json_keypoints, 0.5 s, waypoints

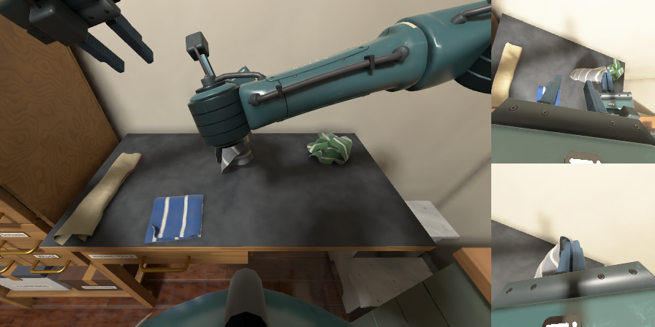R 524 31 1118, 96 1 -27, 18 -78 60, 2. L 455 180 1203, 58 -24 -78, -3 -96 27, 44. Base. Head 0 42. Camera 113 0 1289, 74 0 -67, 0 -100 0
{"right": {"points": [408.5, 29.8, 1150.4, 522.1, 39.7, 1111.4, 526.0, 22.3, 1124.6]}, "left": {"points": [385.2, 208.7, 1296.1, 453.7, 149.6, 1211.2, 455.7, 210.9, 1194.0]}, "base": [0.0, 0.0, 0.000], "head": [0.001, 0.735]}

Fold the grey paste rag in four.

{"right": {"points": [421.0, 22.8, 1164.5, 527.3, 18.4, 1107.7, 533.6, 3.2, 1125.9]}, "left": {"points": [405.8, 221.3, 1298.8, 462.6, 161.0, 1206.3, 448.7, 218.3, 1182.3]}, "base": [0.1, 0.8, 0.001]}
